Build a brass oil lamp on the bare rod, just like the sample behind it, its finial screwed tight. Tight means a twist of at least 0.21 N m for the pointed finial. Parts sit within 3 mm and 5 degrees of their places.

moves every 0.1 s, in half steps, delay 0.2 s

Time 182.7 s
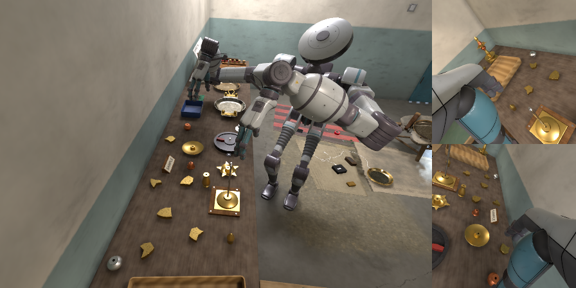C538 R486646557500600500446500416119t521486652i530630654m506630655e506664667 L534628421500600500554500584119t522514652i530370654m506370654e655619432

hold
R500496500 L500496500
R500490500e499494498 L500488500e493508503
R500480500e498488496 L501478502e487510506
R500472500e498478496 L501472502e488500508
R501466502e499470498 L500466500e489488509
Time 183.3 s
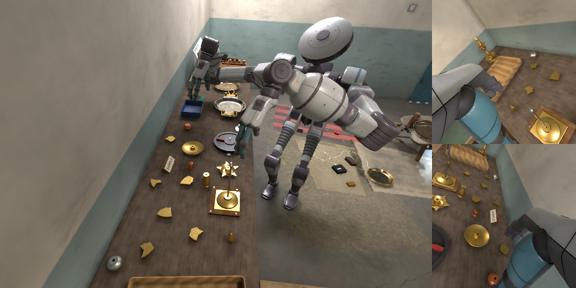C538 R486643557500600500446500416119t521486652i530630654m506630655e506663666 L534626421500600500553500584119t522514652i530370654m506370654e653619432

R501456502e499462498 L500456500e487482510
R500450500e497454497 L501448502498500501500e487476510
R500446500498500501500e495450498 L501446502e486470513
R502454499e497460499 L500456500e491472509
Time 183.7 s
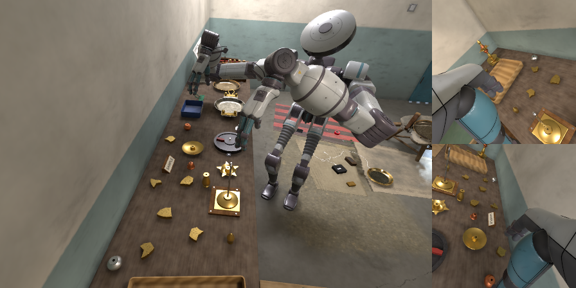C538 R486634558500600500446500416119t521486652i530630654m506630655e505654666 L535616422500600499554501584119t522514652i530370654m506370654e650616434

R500462500e499464498 L499464498e493474508
R499464498e500464500 L499464498e494474507
R500464500e500464500 L500464500e494472507
R500464500e499466498 L501464502e494472507
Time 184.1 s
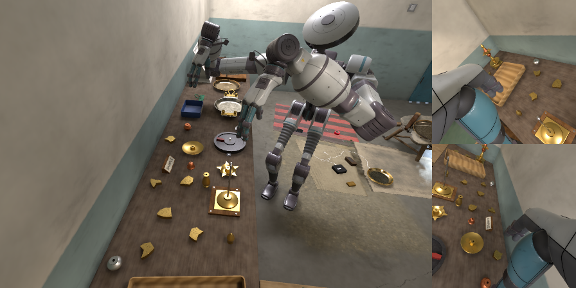C538 R486624557500600500446500416119t521486652i530630654m506630655e505645665 L535606421500600499553501585119t522514652i530370654m506370654e649609436

R500464500e499466498 L501460502e495470509
R500462500e500462500 L500460500e495470509
R500458500e500460500 L500460500e495468509
R500458500e500460500 L500458500e497464508
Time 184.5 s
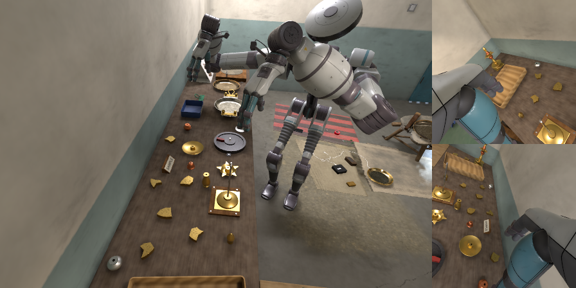C538 R486616558500600499446500416119t521486652i530630654m506630655e505637665 L535598422500600499553501585119t522514652i530370654m506370654e647603438

R501458502e500460500 L500458500e497464508
R501462502e501462502 L500460500e495468509
R500462500e501462502 L501460502e496468511
R500458500e500458500 L501458502e498464510
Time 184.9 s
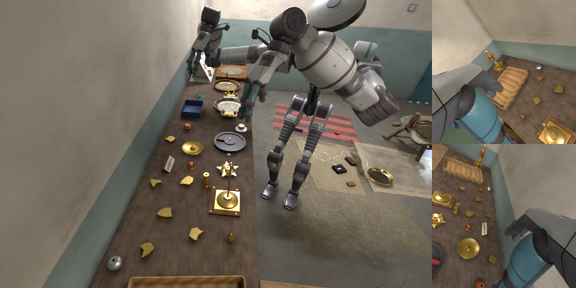C538 R486607558500600500446500416119t521486652i530630654m506630655e504629665 L535589422500600499553501585119t522514652i530370654m506370654e647595440

R500460500e503462501 L500460500498500501500e501464511
R502456499498500501500e503458503 L500456500e499462512
R500454500e503456503 L500454500e498460514
R501456502e503456503 L501456502e499460516
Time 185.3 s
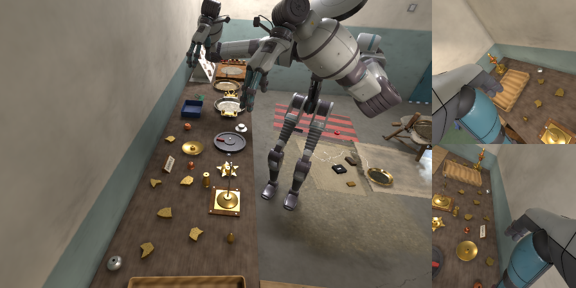C538 R486598558500600499446499416119t521486652i530630654m506630655e505619666 L535579422500600498553502585119t522514652i530370654m506370654e646587442

R501458502e504454505 L501456502e499458518
R500456500e504450505 L500454500e500456520
R500456500e504448505 L500456500e499456522
R500458500e505450506 L500460500e500460524
